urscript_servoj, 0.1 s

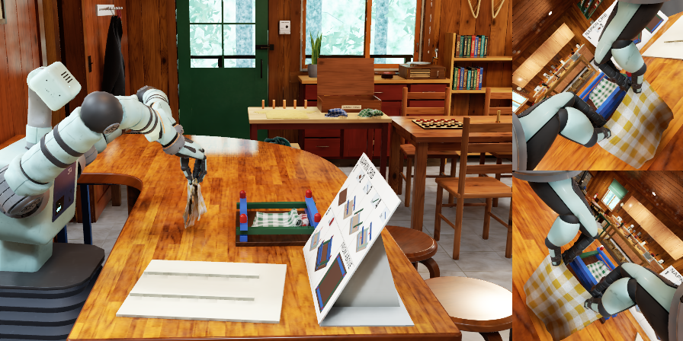R joints 134 46 -99 111 100 -61 99, 477 44 1158, 4 10 -99, 93 36 8, 0, tips 13 28 105, 18 40 105, 4 40 106. L joints 113 74 -77 131 102 -89 110, 464 125 1156, 7 -8 -99, -99 8 -8, 0, tips 14 -28 104, 18 -40 105, 4 -40 106. Torso joints 263. Base. Camera 695 -1695 1626, -3 97 -24, 100 3 0
servoj([2.3435, 0.8094, -1.7215, 1.9458, 1.7461, -1.0705, 1.7234]) # right
rq_move(255) # right
set_thumb([0.013, 0.028, 0.105]) # right
set_index([0.018, 0.040, 0.105]) # right
set_middle([0.004, 0.040, 0.106]) # right
servoj([1.9685, 1.2962, -1.3507, 2.2832, 1.7826, -1.5448, 1.9170]) # left
rq_move(255) # left
set_thumb([0.014, -0.028, 0.104]) # left
set_index([0.018, -0.040, 0.105]) # left
set_middle([0.004, -0.040, 0.106]) # left
set_torso([0.263])
set_base([0.000, 0.000, 0.0000])

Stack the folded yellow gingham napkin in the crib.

servoj([2.3359, 0.7935, -1.7318, 1.8961, 1.7353, -1.0799, 1.7263]) # right
set_thumb([0.016, 0.057, 0.091]) # right
set_index([0.015, 0.022, 0.095]) # right
set_middle([0.004, 0.029, 0.099]) # right
servoj([1.9316, 1.2842, -1.3350, 2.2187, 1.7529, -1.5021, 1.8143]) # left
set_thumb([0.016, -0.056, 0.092]) # left
set_index([0.015, -0.020, 0.094]) # left
set_middle([0.004, -0.030, 0.099]) # left
set_base([0.000, 0.000, -0.0001])
